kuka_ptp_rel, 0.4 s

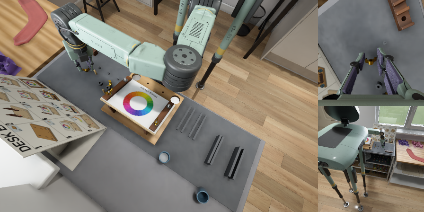R joints -21 98 88 108 87 77 25, 645 -320 824, 9 -22 -97, -91 37 -17, 31. Torso joints 592. Base. Camera 807 169 1375, -34 -18 -92, -57 82 5

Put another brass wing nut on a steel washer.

PTP_REL {A1 -10.72, A2 -8.03, A3 -0.96, A4 10.84, A5 12.84, A6 -13.04, A7 -20.65}
GRIP(30.3)
